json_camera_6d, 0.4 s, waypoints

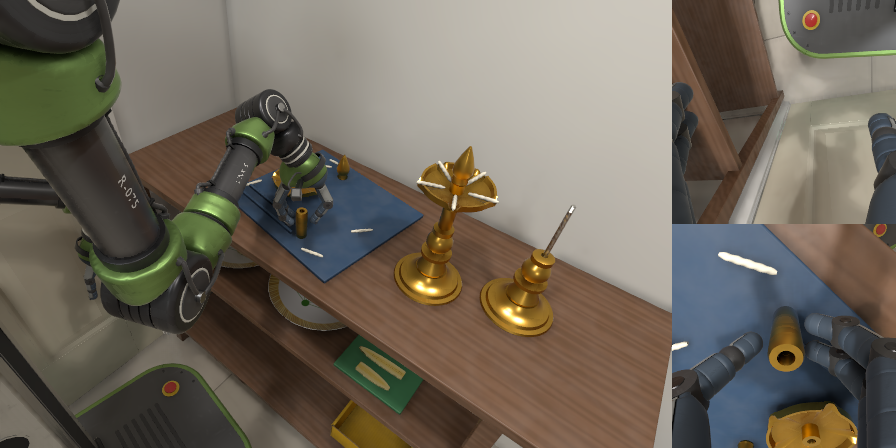R -70 -16 879, -7 74 67, -100 -7 -3, 31, tips 0 -25 145, 12 24 146, -12 23 147. L -495 127 989, 8 68 73, -83 45 -33, 126, tips 0 75 145, 12 -74 147, -12 -74 147. Base. Camera 1466, 7 -74 -67
{"right": {"position": [-0.070, -0.016, 0.879], "rotation": [-0.021, 0.668, -0.744, -0.997, -0.066, -0.031], "gripper": 0.031, "thumb": [0.000, -0.025, 0.145], "index": [0.012, 0.024, 0.146], "middle": [-0.012, 0.023, 0.147]}, "left": {"position": [-0.495, 0.127, 0.989], "rotation": [0.550, 0.585, -0.596, -0.832, 0.449, -0.327], "gripper": 0.126, "thumb": [0.000, 0.075, 0.145], "index": [0.012, -0.074, 0.147], "middle": [-0.012, -0.074, 0.147]}, "base": [0.000, 0.000, 0.000]}

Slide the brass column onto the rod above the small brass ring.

{"right": {"position": [-0.070, -0.016, 0.879], "rotation": [-0.020, 0.668, -0.744, -0.997, -0.065, -0.032], "gripper": 0.019, "thumb": [0.000, -0.019, 0.145], "index": [0.012, 0.018, 0.146], "middle": [-0.012, 0.015, 0.147]}, "left": {"position": [-0.495, 0.127, 0.989], "rotation": [0.550, 0.585, -0.596, -0.832, 0.448, -0.327], "gripper": 0.126, "thumb": [0.000, 0.075, 0.145], "index": [0.012, -0.074, 0.147], "middle": [-0.012, -0.074, 0.147]}, "base": [0.000, 0.000, 0.000]}
